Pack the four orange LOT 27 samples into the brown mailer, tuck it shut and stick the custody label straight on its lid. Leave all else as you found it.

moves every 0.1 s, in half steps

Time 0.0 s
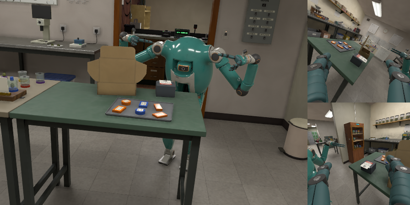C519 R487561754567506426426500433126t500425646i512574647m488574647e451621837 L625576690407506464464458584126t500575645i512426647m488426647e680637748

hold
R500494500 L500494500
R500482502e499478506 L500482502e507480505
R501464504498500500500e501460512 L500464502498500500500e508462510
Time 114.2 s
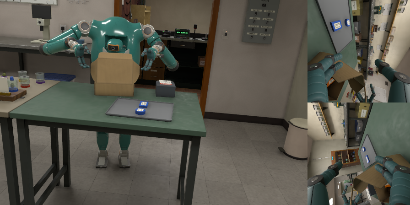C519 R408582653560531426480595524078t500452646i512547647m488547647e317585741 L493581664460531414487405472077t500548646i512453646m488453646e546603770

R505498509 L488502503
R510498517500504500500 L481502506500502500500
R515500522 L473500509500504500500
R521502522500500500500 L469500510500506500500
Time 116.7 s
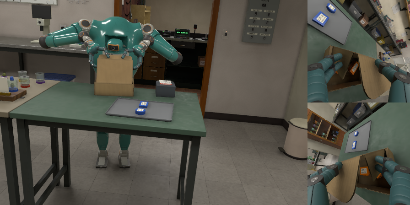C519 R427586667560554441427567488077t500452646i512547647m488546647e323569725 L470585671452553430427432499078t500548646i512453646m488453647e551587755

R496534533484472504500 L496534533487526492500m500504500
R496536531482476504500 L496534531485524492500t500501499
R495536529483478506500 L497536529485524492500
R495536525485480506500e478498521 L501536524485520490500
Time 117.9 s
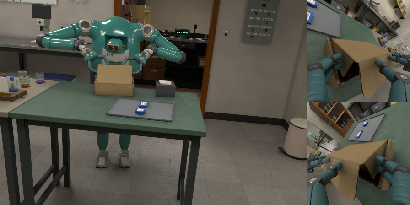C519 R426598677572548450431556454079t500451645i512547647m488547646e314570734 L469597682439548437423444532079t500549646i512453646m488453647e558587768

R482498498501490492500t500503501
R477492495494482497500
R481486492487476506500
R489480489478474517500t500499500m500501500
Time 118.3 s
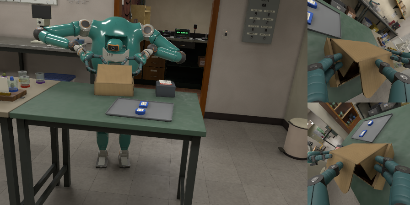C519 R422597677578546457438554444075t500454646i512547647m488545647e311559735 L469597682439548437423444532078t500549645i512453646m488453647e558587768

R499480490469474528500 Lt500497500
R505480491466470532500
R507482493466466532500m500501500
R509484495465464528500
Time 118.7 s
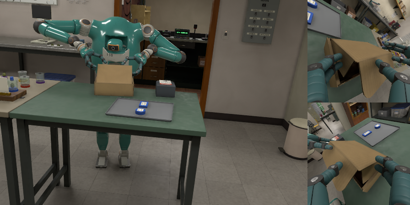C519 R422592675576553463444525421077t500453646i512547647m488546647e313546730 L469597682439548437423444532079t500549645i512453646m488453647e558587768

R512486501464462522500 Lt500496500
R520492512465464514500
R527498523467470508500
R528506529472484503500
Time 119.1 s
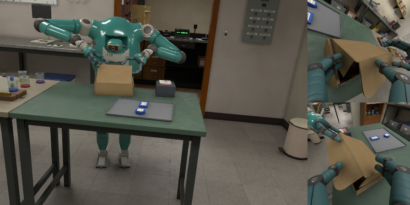C519 R427591678579553469466495406077t500453646i512547647m488546647e315543727 L469597682439548437423444532078t500549645i512453646m488453647e558587768

R524508529476496503500e498544502
R517508526480506504500e498562504 L504500500498502502500m500503499
R510506519484516504500e501568506 L510498501499506506500
R507502511490516501500e502550504 L523494503497510512500t500496500
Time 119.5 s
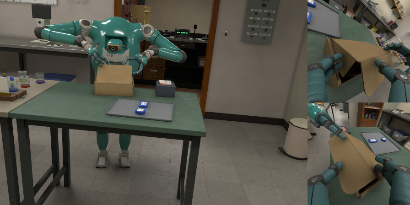C519 R430593683575551457461482410077t500453646i512547647m488547647e315555728 L470597682436546438426442534076t500547645i512453646m488454646e560586769

Rt500499500e502522502 L533484504496516517500m500502500
L536474483495516509500t500501500m500499501
R500502500500502500500 L529462456493512495500t500503500m500498501
L507468429492514481500
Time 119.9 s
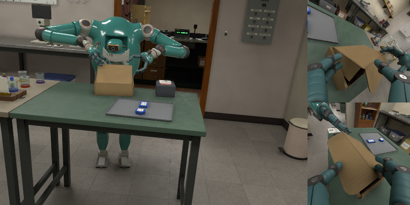C519 R431592683574550455458481411078t500452646i512547647m488547647e316558728 L477591678429541443432441543076t500546645i512453646m488454646e564577770

L487490409490516469500m500499500
L468514403489518463500
L457532409487518461500
L453542413487518461500
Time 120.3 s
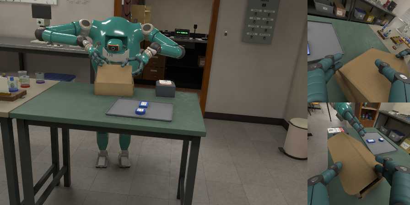C519 R430592683573550454458481411078t500452646i512547647m488547647e316558728 L471593659434554448426463556077t500548645i512453646m488453647e553575749

Rt500500499 L451546413487516461500
L451546413487518461500
L453544413487520463500
L456546417488522467500
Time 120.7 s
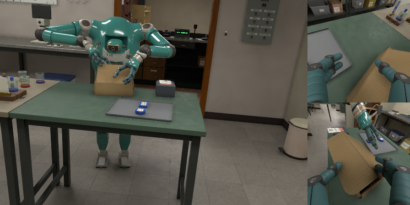C519 R430592683573550454458481411078t500452645i512547647m488547647e316558728 L460604638444568452430492571078t500548645i512453646m488453647e535572731

Rt500500501 L457550425490524471500
L465552448493520477500
L477550475496512484500
L489540493497506492500
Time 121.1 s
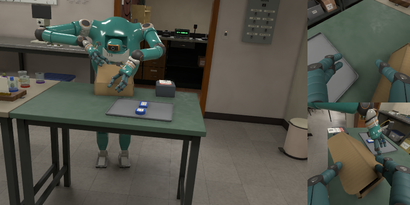C519 R430592683573550455458481411078t500452646i512547647m488547647e316558728 L453615629449574456439505579078t500548645i512453646m488453647e516570722

L496526500
L500514502
L498506502
hold
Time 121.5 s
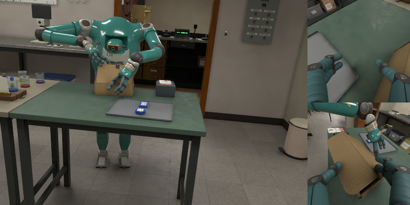C519 R430592683573550455458481411078t500451646i512547647m488547646e316558728 L453618629449574456440506579078t500548645i512453646m488453647e515572722

hold
R500502498498500500500 L498500504
R500506498494500503500 L497500510
R501512494483502508500 L498500514
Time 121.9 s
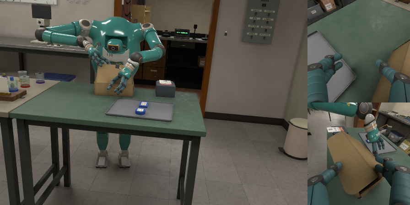C519 R430593682573550453458477412078t500451646i512547647m488547646e316559728 L452618631449574456439506579078t500548645i512453646m488453647e516572723

R503518490471504512500 L498500514
R502522482473504509500t500501500 L497500510
R501524478483502506500t500501499
R501522472494500501500e508530503
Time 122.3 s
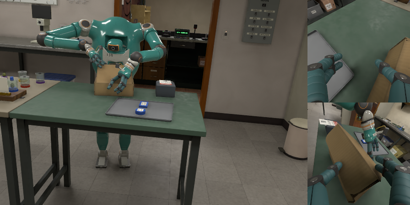C519 R431598679569546444459461417078t500451645i512547647m488547646e318567728 L452617632449574456439506579077t500548645i512453646m488453647e518572724

R502518469505500495500e506518501
R502516468515498490500t500502500e505496495
R502514469521496489500e503480490
R501512474519498490500e503480488 Lt500501500
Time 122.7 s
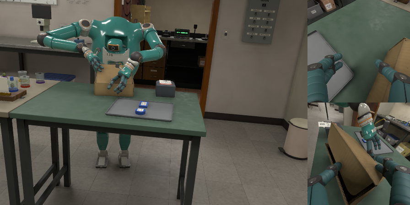C519 R431601673573547451459474413080t500450645i512547647m488548646e319567727 L452617632449574456439505579077t500547646i512453646m488453647e518572724

R500508480515500492500e503484490
R499504488509500495500t500504501 Lt500502500
R499502494
Rt500505501m500498501
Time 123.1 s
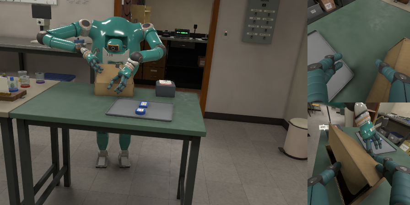C519 R431601671575547454458479411081t500450645i512547647m488548646e319564726 L452617632449574456439505579077t500547646i512453646m488453647e518572723

Rt500506501
Rm500497501
Rt500504500i500499500m500498500 Lt500503499
Rt500506500i500496500m500496500
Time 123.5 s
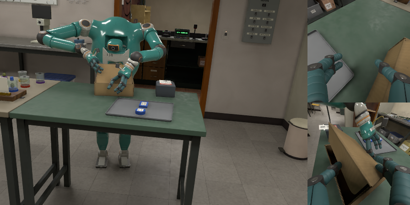C519 R431601671575547454458479412079t500451646i512547647m488548647e319564726 L452617632449574456439505579077t500547645i512453646m488453647e518572723

R500506498t500509500i500493500m500493500
R498510498496500502500t500511500i500493500m500492500 Lt500503500
R496518500493500505500t500508500i500497500m500494500
R496528502493500505500t500504500i500501500m500496500
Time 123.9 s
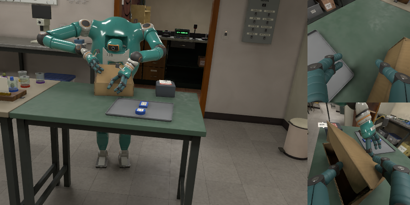C519 R431602671574547452459474412072t500454646i512541647m488547646e319565727 L452617632449574456439505579078t500549645i512453646m488453647e518572723

R498534504494500503500t500501500i500503500m500498501
R498534504496502502500t500500499i500504500m500499501
R498530502m500499501
R500522500t500501500i500503500
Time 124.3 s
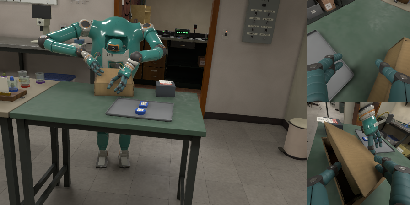C519 R431607672573546450460469414079t500450645i512544647m488548646e319571729 L452617632449574456439505579078t500549645i512453646m488453647e518572723

R500514498504502500500m500499500 Lt500501500
hold
Rt500503500i500501500m500500501
Rt500502500m500500501
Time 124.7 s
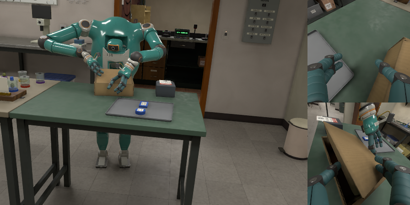C519 R431607672573546449460469414080t500449645i512546647m488549646e319572729 L452617632449574456439505579078t500548645i512453646m488453647e518572723

R496508500510498497500t500501500
R494508503514496496500t500499500m500500499
R495508507519496494500t500498500i500502500m500501500
R493508509525496489500t500498500i500504500m500502500 L500498498
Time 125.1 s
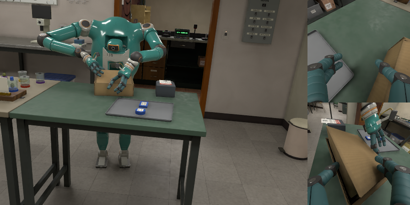C519 R430608674576547456462477410087t500445645i512547647m488552646e318568728 L452617632449574456439505579078t500548645i512453646m488453647e518572723

R493508509529496486500t500499500i500504500m500501500 L501484494
R493510509528498484500i500503500 L501464490
R495510509527500487500 L504446485500498500500t500499500
R497512508523502489500m500499501 L509440491502496504500t500495500i500505500m500504500
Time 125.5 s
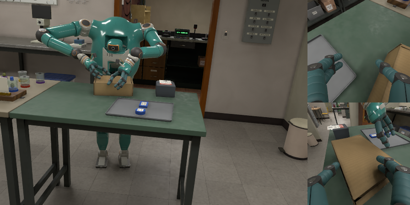C519 R429609675581546465462497408090t500445645i512550647m488554646e318560726 L452609630449574456439505579078t500549645i512453646m488453647e518569722

R499512506517502492500 L526436511506484513500t500488500i500513500m500512500
R499514504511500495500 L540436533511470525500t500489500m500512500
R500512504508500497500 L552438550516460532500t500489500i500512500m500512500
Rm500498500 L557438557519456536500t500489500i500512500m500512500
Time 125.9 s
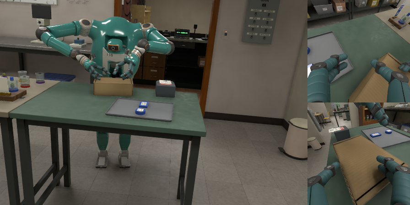C519 R429609676583545467462502408090t500445645i512550647m488555646e318557725 L461595638447568450423486562052t500536645i512467646m488467647e532566727

Rm500497500 L558438561519454538500t500488500i500512500m500512500
R500514504506500499500m500497501 L558440561519454538500t500488500i500512500m500512500
Rm500497501 L556454562521458540500t500499500i500501500m500501500e571508566
Rm500497501 L554472564523462543500t500495499i500504499m500504499
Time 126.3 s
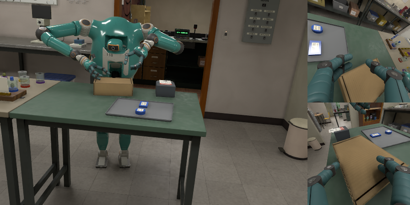C519 R429609676583544466462502408090t500445645i512550647m488554646e318557726 L474583652446560441416455531032t500526646i512477646m488476647e549566741

Rm500497501 L552488564526466547500t500498500i500501500m500501500
L550494566526468547500t500494499i500504499m500505499
Rm500496501 L550496566526468547500t500492498i500506499m500507499
L550496566526468547500t500499500i500500501m500501500
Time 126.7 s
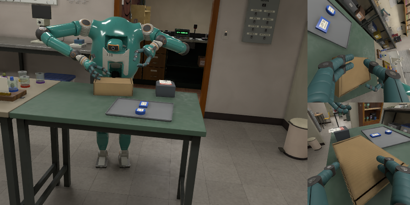C519 R429609675583544466462502408090t500445645i512550647m488554646e318557726 L485582666441551438434425501020t500519644i512482646m488482646e562569758

L550496566526470547500t500496500i500503500m500503500
L548496565524470545500t500503501i500498501m500498501
L541498551521476538500t500497499i500503499m500502499
L528498535515484526500t500502501i500499501m500499501
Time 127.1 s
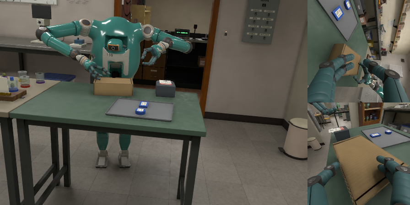C519 R429609675583544466462502408090t500445645i512550647m488554646e318557726 L494581678439544434459411479020t500519645i512481646m488482646e570568778

L514500516508492513500
Rm500496501 Lm500499501
hold
Rm500496501 L500500498500500500500
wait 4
Rm500496500 L500502498
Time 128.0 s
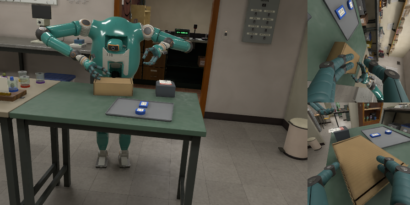C519 R429609675583544466462502408090t500445645i512550647m488553646e318557726 L495580680439542433465410475022t500520646i512481647m488481647e571568782

L502502496
hold
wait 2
L500500500
Rm500495501 L496498500500500504500
